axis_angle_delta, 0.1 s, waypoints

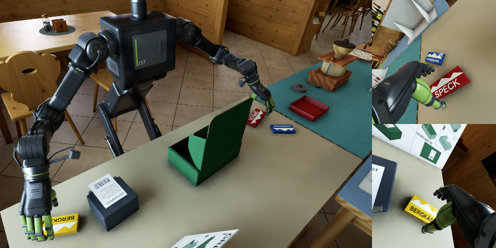R 426 -567 836, -1 -1 -100, 90 -43 0, 91, tips 15 -7 124, 21 100 125, 4 99 125, -13 100 122, -28 99 105. L 428 422 841, -4 11 -99, -96 -29 1, 90, tips 15 5 124, 21 -100 126, 4 -100 125, -13 -100 122, -27 -96 106. Base. Camera 951 -542 1517, -58 53 -62, 64 77 6

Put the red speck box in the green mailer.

right rotation: -0.61 0.10 0.79 0.4; gripper: 9.1; thumb: 0.0 0.0 0.0; index: 0.0 -0.1 0.0; middle: 0.0 0.0 0.0; ring: 0.0 -0.1 0.0; little: 0.0 0.0 0.0
left position: 0.0 0.0 -2.0; rotation: -0.01 -0.61 -0.80 0.5; gripper: 8.4; thumb: 0.0 -0.5 0.0; index: 0.0 0.4 0.0; middle: 0.0 0.6 0.0; ring: 0.0 0.4 0.0; little: -0.1 0.2 0.2
base: 0.0 0.0 0.0
